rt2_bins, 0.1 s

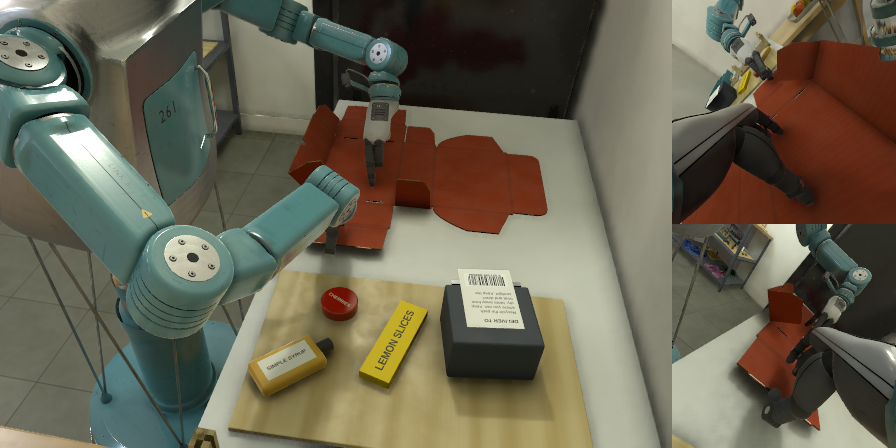R 393 2 18, 0 14 -99, -2 99 14, 29, tips 17 15 108, 16 75 107, 6 43 74. L 429 237 15, 1 -1 -100, -7 100 -2, 64, tips 13 8 124, 15 -98 126, 6 -44 72. Base. Camera 549 -770 675, -15 76 -63, 98 19 -1

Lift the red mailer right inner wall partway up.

0 128 132 132 128 128 128 217 127 129 127 128 128 128 128 128 128 128 128 128 128 128 128 121 128 128 128 128 128 128 128 128 128 128 128 128
